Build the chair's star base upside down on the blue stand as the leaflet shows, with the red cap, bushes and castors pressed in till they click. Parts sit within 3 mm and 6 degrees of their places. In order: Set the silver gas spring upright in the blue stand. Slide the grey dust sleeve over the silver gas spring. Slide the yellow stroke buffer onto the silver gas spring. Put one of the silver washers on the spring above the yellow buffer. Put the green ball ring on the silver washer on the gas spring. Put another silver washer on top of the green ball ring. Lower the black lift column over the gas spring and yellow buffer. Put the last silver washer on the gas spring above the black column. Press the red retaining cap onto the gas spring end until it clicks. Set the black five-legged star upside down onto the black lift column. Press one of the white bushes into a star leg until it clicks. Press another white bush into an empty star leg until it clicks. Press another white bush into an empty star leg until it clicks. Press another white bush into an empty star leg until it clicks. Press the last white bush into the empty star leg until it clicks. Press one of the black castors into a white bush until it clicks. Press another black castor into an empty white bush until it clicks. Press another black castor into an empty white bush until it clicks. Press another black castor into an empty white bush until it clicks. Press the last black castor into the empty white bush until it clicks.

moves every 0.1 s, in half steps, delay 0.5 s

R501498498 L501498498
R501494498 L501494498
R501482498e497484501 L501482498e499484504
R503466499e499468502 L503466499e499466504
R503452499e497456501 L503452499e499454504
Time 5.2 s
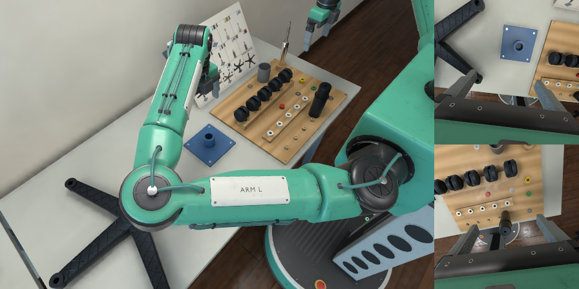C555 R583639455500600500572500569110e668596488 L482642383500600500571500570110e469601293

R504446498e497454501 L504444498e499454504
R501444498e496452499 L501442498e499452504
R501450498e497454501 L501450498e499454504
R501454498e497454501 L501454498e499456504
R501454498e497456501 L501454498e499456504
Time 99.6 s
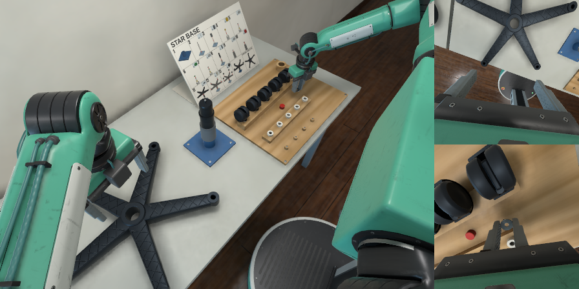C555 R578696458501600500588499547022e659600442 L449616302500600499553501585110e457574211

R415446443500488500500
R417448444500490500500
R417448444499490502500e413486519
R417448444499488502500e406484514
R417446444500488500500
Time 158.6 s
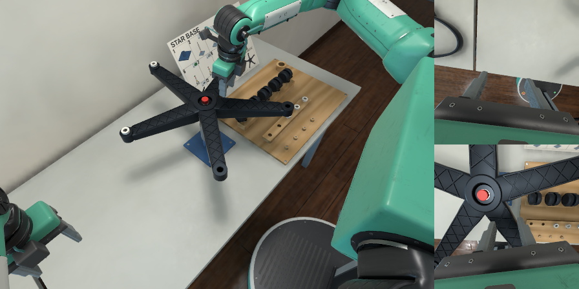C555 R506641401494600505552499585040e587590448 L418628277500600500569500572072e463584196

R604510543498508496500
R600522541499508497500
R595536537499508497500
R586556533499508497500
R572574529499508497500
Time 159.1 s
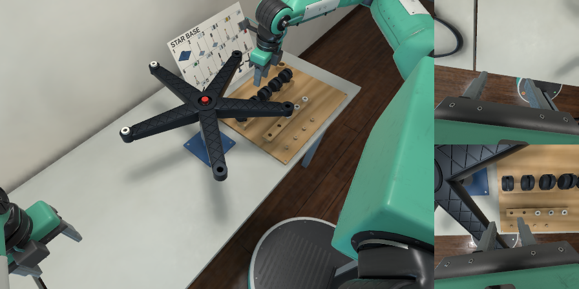C555 R536642414496600504559500581040e625592452 L419628277500600500569500572072e463584196

R553590521499508497500
R536598514498508499500
R520604506498508499500
R511608502499508497500
R504606501499508497500
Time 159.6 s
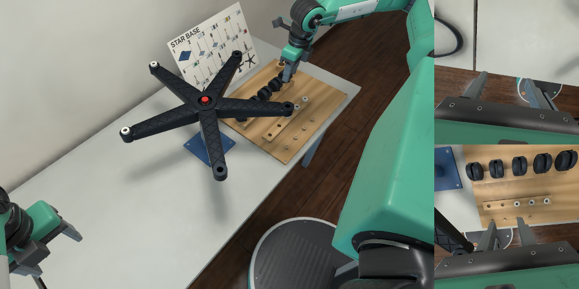C555 R559650423498600503564499577040e649595447 L419628277500600500569500572072e463584196

R503602499498508499500e464516514
R501582498500506500500
R501556498500504500500
R502530497
hold
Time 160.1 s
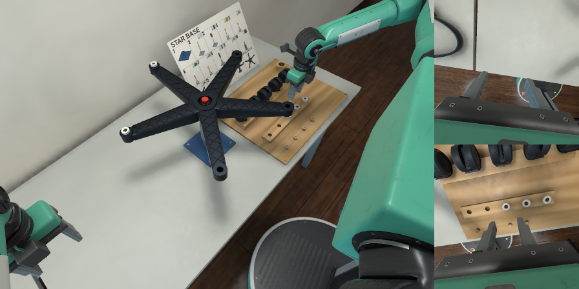C555 R568680427501600502570498571040e654600445 L419628277500600500569500572072e463584196

hold
hold
hold
hold
R498500499
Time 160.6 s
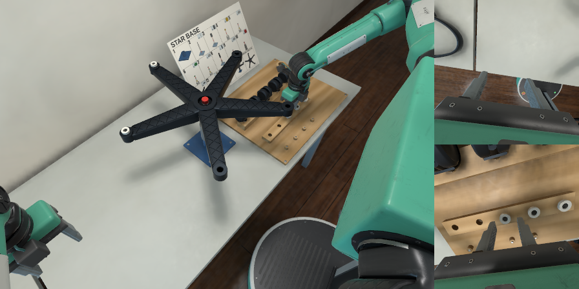C555 R568697427502600501573498568040e649603446 L419628277500600500569500572072e463584196

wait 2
R501498498
hold
R501500498
R499516497
R501530496
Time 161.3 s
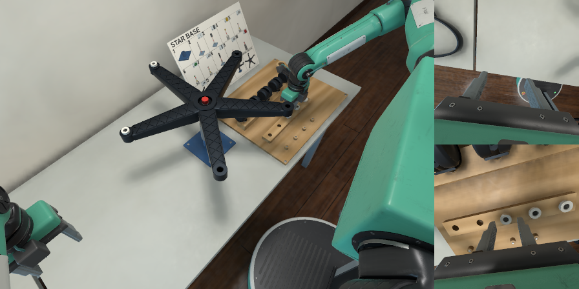C555 R567697427502600501573498568040e648603447 L419628277500600500569500572072e463584196

R502532497
R501524498501502503500
hold
R501502498500500500500
hold
R500498500500500500460
hold
